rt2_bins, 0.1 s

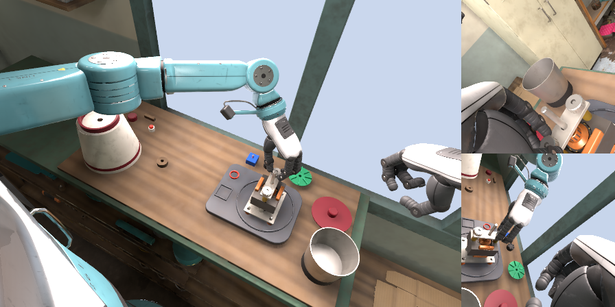R 526 -320 295, 0 0 -100, 55 84 0, 5, tips 18 33 106, 18 61 108, 6 43 74. L 552 -109 151, 0 -5 -100, 15 99 -5, 13, tips 24 -32 124, 23 -64 127, 5 -56 124. Base. Camera 165 -236 657, 53 37 -76, 63 -78 7

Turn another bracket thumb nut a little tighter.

0 128 128 128 128 128 128 242 128 128 128 128 128 128 128 128 128 128 128 128 128 128 128 255 133 138 133 129 121 131 128 124 130 128 128 128
